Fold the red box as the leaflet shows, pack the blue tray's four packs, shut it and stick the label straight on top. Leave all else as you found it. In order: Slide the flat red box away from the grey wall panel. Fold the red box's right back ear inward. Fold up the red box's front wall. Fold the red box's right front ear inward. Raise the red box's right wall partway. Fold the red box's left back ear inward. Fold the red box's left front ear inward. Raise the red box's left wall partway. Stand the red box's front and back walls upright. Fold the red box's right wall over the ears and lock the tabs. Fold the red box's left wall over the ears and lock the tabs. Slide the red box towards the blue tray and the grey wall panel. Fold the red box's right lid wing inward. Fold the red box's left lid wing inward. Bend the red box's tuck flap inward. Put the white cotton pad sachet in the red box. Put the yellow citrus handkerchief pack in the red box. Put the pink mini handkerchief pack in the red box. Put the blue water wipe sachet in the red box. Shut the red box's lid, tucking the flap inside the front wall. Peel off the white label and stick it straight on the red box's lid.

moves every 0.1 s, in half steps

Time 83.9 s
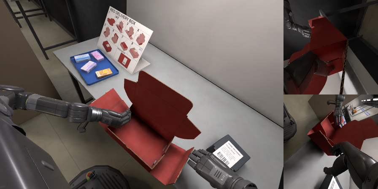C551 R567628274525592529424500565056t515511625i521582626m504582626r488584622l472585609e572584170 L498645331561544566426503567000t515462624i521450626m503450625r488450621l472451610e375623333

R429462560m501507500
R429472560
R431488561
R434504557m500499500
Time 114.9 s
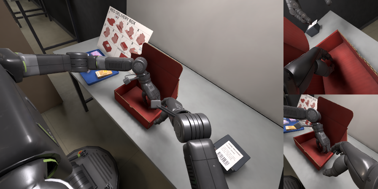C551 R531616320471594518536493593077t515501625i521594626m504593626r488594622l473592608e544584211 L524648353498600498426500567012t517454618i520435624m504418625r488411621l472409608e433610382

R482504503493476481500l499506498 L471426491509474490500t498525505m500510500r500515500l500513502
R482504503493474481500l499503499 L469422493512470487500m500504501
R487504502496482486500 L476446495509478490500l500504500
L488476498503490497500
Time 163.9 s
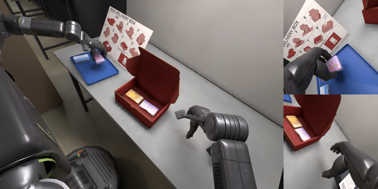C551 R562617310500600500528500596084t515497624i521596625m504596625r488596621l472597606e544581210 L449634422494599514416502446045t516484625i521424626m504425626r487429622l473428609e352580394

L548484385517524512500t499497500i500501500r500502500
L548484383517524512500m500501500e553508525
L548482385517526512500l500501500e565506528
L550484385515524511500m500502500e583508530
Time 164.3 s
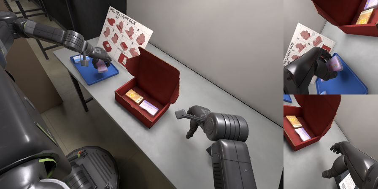C551 R562617310500600500528500596084t515497624i521596625m504596625r488596621l472597606e544581210 L458631400491596527408502461044t516484625i521424626m504425626r487429622l473428609e362582398

L551486388515518511500t500497499r500502500e603514532
L557488396512504508500i500501499e632518528
L563492409509486505500e660524517
L569494425503470503500t499497500e670520504
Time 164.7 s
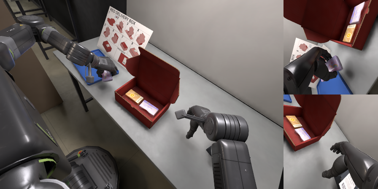C551 R562617310500600500528500596084t515497624i521596625m504596625r488596621l472597606e544581210 L469629381486593534408501461043t516483624i521425625m504426626r487430622l473429609e386585403

L566496441501462502500
L563498450499458502500i500501501e649506477
L558498453500458500500e637484469
L566498449500460500500e636464460
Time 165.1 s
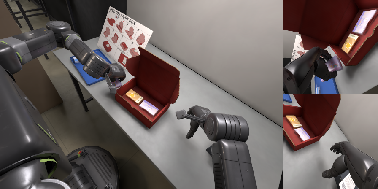C551 R562617310500600500528501596084t515497624i521596625m504596625r488596621l472597606e544581210 L481629371476593529423500437042t516483625i521425626m504426626r487430622l473429609e415586399

L580498445500464500500r501502499l500501500e635446449
L594502445500474500500m500502500e625438440
L604502446500486500500e615430431
L606504449r500502500e603434423
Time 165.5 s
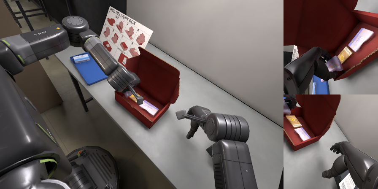C551 R562617309500600500528501596084t515497624i521596625m504596625r488596621l472597606e544581210 L500629360471592525433499425042t516483625i521425626m504427626r488431622l473430609e440575388

L605504451t499497499i500501499l500501500e589460422
R496496501 L607504451501504498500m500501499e578504421
L606506453e570544421
L591522463e555554429
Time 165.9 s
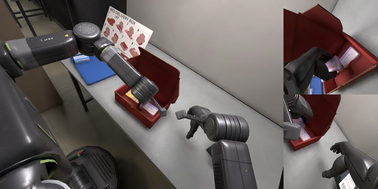C551 R562617310500600500528500596084t515497624i521596625m504596625r488596621l472597606e544581210 L521631350471592525433499426041t516482624i521426625m504428625r487431622l473430609e456573372

L566548483e535564446
L538562499e516564467
L517562507e503560484
L504548507e496550493
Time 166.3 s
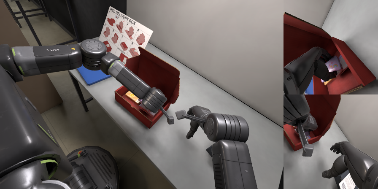C551 R562617310500600500528500596084t515497624i521596625m504596625r488596621l472597606e544581210 L528642349472592525432499426041t516482624i521426625m504428625r487431622l473430609e460584364

L499538504501502498500e495542494
L498524501e495528496
hold
hold
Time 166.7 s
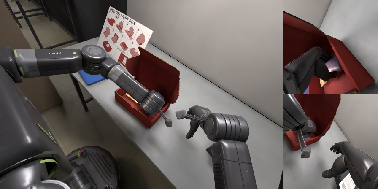C551 R562617310500600500528500596084t515497624i521596625m504596625r488596621l472597606e544581210 L529646349472593526432500427041t515482624i521426625m504428625r487431622l473430609e460590363

Lt500497500
hold
hold
hold
L496498501
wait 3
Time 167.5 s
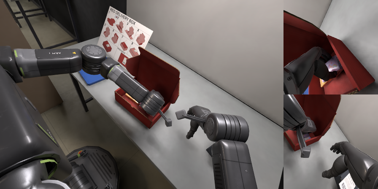C551 R562617310500600500528500596084t515497624i521596625m504596625r488596621l472597606e544581210 L528646349472593526432500427040t516482624i521426625m504428625r487431622l473430609e459590364

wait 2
L498496501
L496490499t499502501i501496501m500496501r500495500l500496501
L495474496t499510501i501488501m500487501r500486501l499483501
L489454495t500515500i500484500m500482500r500480500l500480500
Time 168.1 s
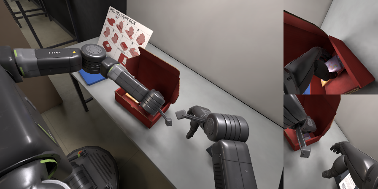C551 R562617310500600500528500596084t515497624i521596625m504596625r488596621l472597606e544581210 L528644349472593526432500427054t515488625i521418626m504419626r487422623l472419611e459589364

L476428495t500514499i500487499m500485499l500482497
L459416498t500508499r500489499
L433432515500498500500i500497500e467458553
L406460534e452446569
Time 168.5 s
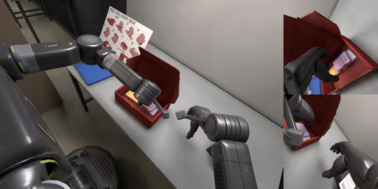C551 R562617309500600500528500596084t515497624i521596625m504596625r488596621l472597606e544581210 L519631350473593526432500427076t515499624i521408625m504408625r487408622l472406607e456583370

L389482548500496500500e434456580
L384492552e424476577
L383496554e415494574
L387496553499502502500e408498568
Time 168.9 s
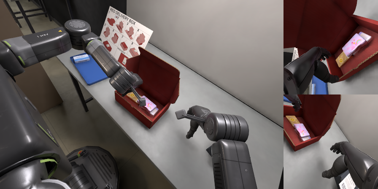C551 R562617310500600500528500596084t515497624i521596625m504596625r488596621l472597606e544581210 L498629361473593526433501426076t515499624i521407625m504408625r487408622l472406607e442577386

L391496555499512502500e396494567
L397498556499524502500e383488562
L412498555499534502500
L423498552499540502500
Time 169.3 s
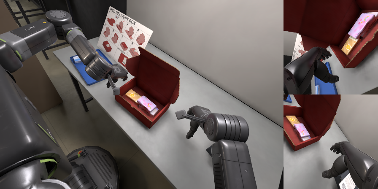C551 R562617310500600500528500596084t515497624i521596625m504596625r488596621l472597606e544581210 L480628372477593530421500438076t515499624i521408625m504408625r487407622l472406607e420575399

L433498549499542502500
L435500547500542500500
L435500547500544500500
L435502549500544500500e344492496
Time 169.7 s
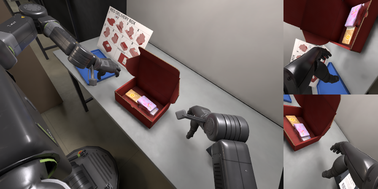C551 R562617310500600500528500596084t515497624i521596625m504596625r488596621l472597606e544581210 L468629381486593535407500464076t515499624i521408625m504408625r487407622l472406607e393574404

L436504554500542500500e342492483
L436506558500542500500
L436512560500542500500
L437512562500544500500
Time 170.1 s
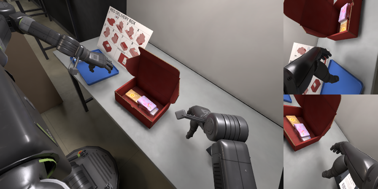C551 R562617310500600500528500596084t515497624i521596625m504596625r488596621l472597606e544581210 L456631393496593538400500492076t515499624i521408625m504408625r487407622l472406607e363574399

L439514563498544499500
L441512563500544500500
L440514565500542500500
L440514565500542500500
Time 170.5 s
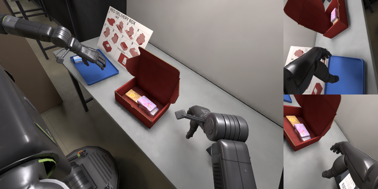C551 R562617310500600500528500596084t515497624i521596625m504596625r488596621l472597606e544581210 L445634405507593536402499520076t515499624i521408625m504408625r487407622l472406607e344574389

L440514565500544500500
L440514565500544500500
L441514563500544500500
L441514563500544500500
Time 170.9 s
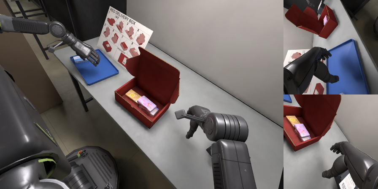C551 R562617310500600500528500596084t515497624i521596625m504596625r488596621l472597606e544581210 L434637418517593533412500547076t515499624i521408625m504408625r487407622l472406607e338575384

L441512563501544498500
L443512564501544498500
L445514565502544501500
L445514565502546501500
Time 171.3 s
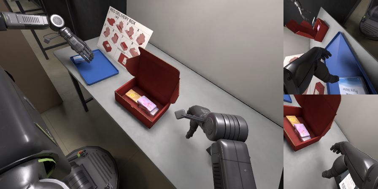C551 R561617310500600500528500596084t515497624i521596625m504596625r488596621l472597606e544581210 L423639431526593527429500571076t515499624i521408625m504408625r487407622l472406607e340575387

L445514565500544500500e546498535
L445512563500542500500
L455508553502534501500
L466506536502524501500
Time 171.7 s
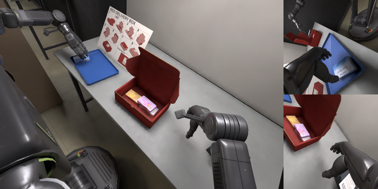C551 R562617310500600500528500596084t515497624i521596625m504596625r488596621l472597606e544581210 L413642442533593518450501586076t515499624i521408625m504408625r487407622l472406607e350575393

L482502519501514502500
hold
hold
hold
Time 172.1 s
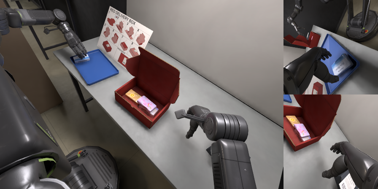C551 R562617310500600500528500596084t515497624i521596625m504596625r488596621l472597606e544581210 L412642443533593517453500588076t515499624i521408625m504408625r487407622l472406607e353576395

hold
L500500500
L502500499
L502500499
hold
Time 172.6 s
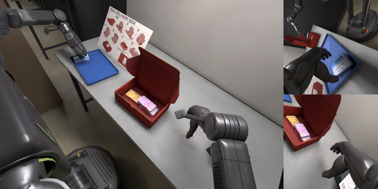C551 R562617310500600500528500596084t515497624i521596625m504596625r488596621l472597606e544581210 L412643444533593517453500588076t515499624i521408625m504408625r487407622l472406607e353576395

hold
L497514497500498500500
L494528492
L493530489500496500500
L500520485
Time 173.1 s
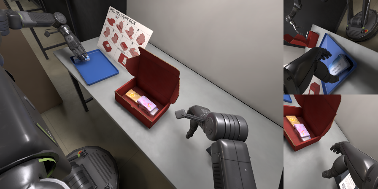C551 R562617310500600500528500596084t515497624i521596625m504596625r488596621l472597606e544581210 L411647443533593518452500588076t515499624i521408625m504408625r487407622l472406607e352577394

L506508481
L512502474
L515498471
L514496475
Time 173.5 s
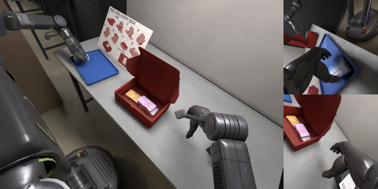C551 R562617310500600500528500596084t515497624i521596625m504596625r488596621l472597606e544581210 L413648438532593518451500587076t515499624i521408625m504408625r487407622l472406607e350577393

L505498491
L496500507
L491502516
L491506516
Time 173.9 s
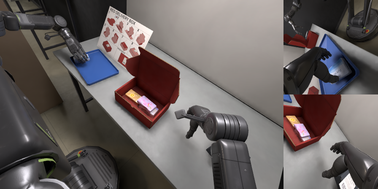C551 R562617310500600500528500596084t515497624i521596625m504596625r488596621l472597606e544581210 L413648439533593518451500587076t515499624i521408625m504408625r487407622l472406607e350577393

L495516511
L499524504
L500518500
hold
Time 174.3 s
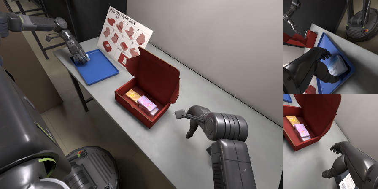C551 R562617310500600500528500596084t515497624i521596625m504596625r488596621l472597606e544581210 L412652440533593518451500587077t515499624i521408625m504408625r487407622l472406607e352578394

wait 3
L501498498
hold
Lt501499500
hold
hold
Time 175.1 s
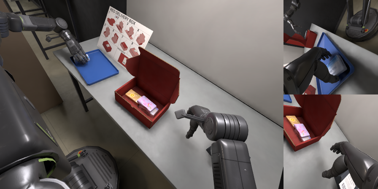C551 R562617310500600500528500596084t515497624i521596625m504596625r488596621l472597606e544581210 L412652440533593518451500587076t515499624i521408625m504408625r487407622l472406607e352578394

Lt500493500i500506500m500506500r500505500l500510502
Lt500488500i500511500m500511500r500511500
Lt500496500i500502500m500501500r500506500l500504501
Lt500496500i500501500m500501500r500506500l500502500
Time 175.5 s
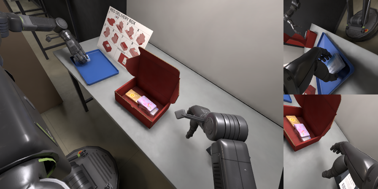C551 R562617310500600500528500596084t515497624i521596625m504596625r488596621l472597606e544581210 L412652440533593518451500587063t515491624i521414625m504414625r487416622l472414609e352578394

L501496498t500497500i500504500m500504500l500503500
Lt500497500i500503500m500502500r500504500
Lt500497500i500502500m500501500r500503500l500502500
L501498498t500498500i500503500m500503500r500501500
Lt500497500i500502500m500502500r500503500l500503500
